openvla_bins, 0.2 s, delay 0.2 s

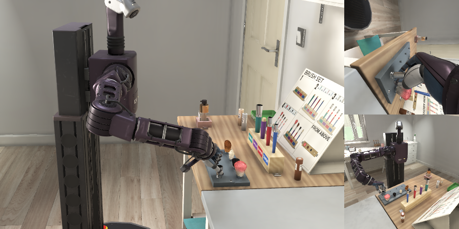R 147 175 1343, 62 69 37, -20 -32 93, 8, tips 12 24 104, 13 53 106, 5 36 62, -8 34 55, -18 33 50. Base. Camera 637, 1 -95 -32

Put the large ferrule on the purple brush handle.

133 105 126 128 128 128 0 128 129 128 128 128 128 128 128 127 128 128 127 129 128 127 128 128 128
